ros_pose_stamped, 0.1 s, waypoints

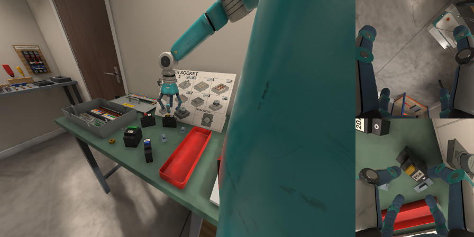R 430 -535 115, 1 1 -100, -91 -41 -1, 54, tips 0 -34 123, 33 0 123, 0 33 123, -33 0 124. L 493 218 447, 0 0 -100, 0 -100 0, 126, tips 0 73 123, 73 0 123, 0 -73 123, -73 0 123. Base. Head -60 30. Camera 121 -79 368, 43 -75 -50, -87 -50 0
right_pose: {position: {x: 0.4299, y: -0.5350, z: 0.1148}, orientation: {x: -0.839, y: 0.545, z: 0.000, w: 0.006}}
right_gripper: {position: 0.0540}
right_thumb: {thumb_x: 0.0000, thumb_y: -0.0344, thumb_z: 0.1235}
right_index: {index_x: 0.0333, index_y: 0.0000, index_z: 0.1235}
right_middle: {middle_x: 0.0000, middle_y: 0.0330, middle_z: 0.1231}
right_ring: {ring_x: -0.0333, ring_y: 0.0000, ring_z: 0.1236}
left_pose: {position: {x: 0.4934, y: 0.2175, z: 0.4474}, orientation: {x: 1.000, y: 0.000, z: -0.001, w: 0.000}}
left_gripper: {position: 0.1261}
left_thumb: {thumb_x: 0.0000, thumb_y: 0.0727, thumb_z: 0.1231}
left_index: {index_x: 0.0728, index_y: 0.0000, index_z: 0.1231}
left_middle: {middle_x: 0.0000, middle_y: -0.0728, middle_z: 0.1231}
left_ring: {ring_x: -0.0728, ring_y: 0.0000, ring_z: 0.1231}
base: {forward: 0.0000, left: 0.0000, turn_left: 0.000}
head: {pan: -1.047, tilt: 0.523}

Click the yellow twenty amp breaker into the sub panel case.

right_pose: {position: {x: 0.4318, y: -0.5353, z: 0.1102}, orientation: {x: -0.834, y: 0.551, z: -0.001, w: 0.006}}
right_gripper: {position: 0.0587}
right_thumb: {thumb_x: 0.0000, thumb_y: -0.0363, thumb_z: 0.1233}
right_index: {index_x: 0.0362, index_y: 0.0000, index_z: 0.1233}
right_middle: {middle_x: 0.0000, middle_y: 0.0359, middle_z: 0.1229}
right_ring: {ring_x: -0.0366, ring_y: 0.0000, ring_z: 0.1235}
left_pose: {position: {x: 0.4934, y: 0.2178, z: 0.4474}, orientation: {x: 1.000, y: 0.000, z: 0.000, w: 0.000}}
base: {forward: -0.0001, left: 0.0000, turn_left: 0.000}
head: {pan: -1.034, tilt: 0.522}
